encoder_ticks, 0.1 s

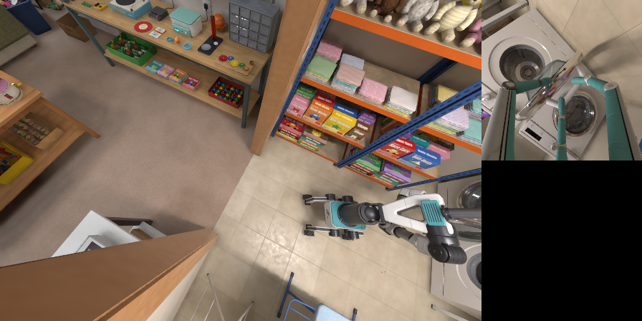R joints 36 -16 -54 85 -66 -86 -31, 678 81 477, 79 -38 -48, 29 92 -26, 48, tips 0 -30 200, 26 15 200, -26 15 199. Torso joints 14. Base. Camera -1004 -171 1848, 1 37 -93, 99 10 5
2462,1871,1430,3018,1297,1065,1699,48,0,-30,200,26,15,200,-26,15,199,14,0,0,2048

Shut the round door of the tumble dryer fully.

2534,1833,1402,2931,1348,1025,1868,48,0,-30,200,26,15,200,-27,15,199,15,0,0,2048
